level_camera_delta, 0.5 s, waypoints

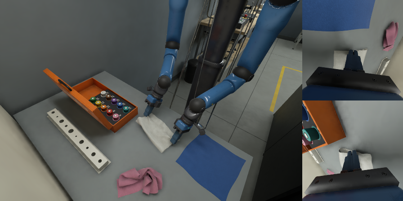R -1 675 592, -42 84 -34, 65 54 53, 2. L 145 675 411, -42 84 -34, -65 -54 -53, 2. Base. Camera 701, 3 69 73, 100 -4 0

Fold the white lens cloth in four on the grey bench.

R510501507500500500499 L509500508500500500499 B500500500
